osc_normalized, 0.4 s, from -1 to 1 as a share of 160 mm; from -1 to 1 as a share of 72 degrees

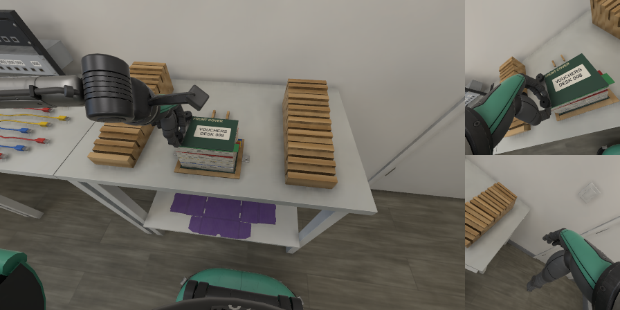R 404 -404 258, 1 1 -100, 100 0 1, 96, tips 15 -12 123, 21 106 124, 4 106 125, -13 107 122, -28 104 102. L 425 189 126, 0 0 -100, -99 -14 0, 27, tips 15 -26 124, 24 -68 125, 6 -68 126, -10 -41 66, -22 -39 59. Base. Head 8 45. Camera 146 11 458, 58 10 -81, 14 -99 -2

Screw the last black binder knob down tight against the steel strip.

[0.000, 0.000, 0.000, 0.000, 0.000, 0.000, -1.00, 0.000, 0.000, 0.000, 0.000, 0.000, 0.000, 0.000, 0.000, 0.000, 0.000, 0.000, 0.000, 0.000, 0.000, 0.000, 0.004, -0.003, 0.004, 0.002, -0.008, 0.614, 0.88, 0.001, -0.042, 0.000, 0.000, 0.045, 0.001, 0.000, 0.032, 0.001, 0.000, 0.000, 0.000, 0.000, 0.000, 0.000, 0.000, 0.000, 0.000, 0.000, 0.000]
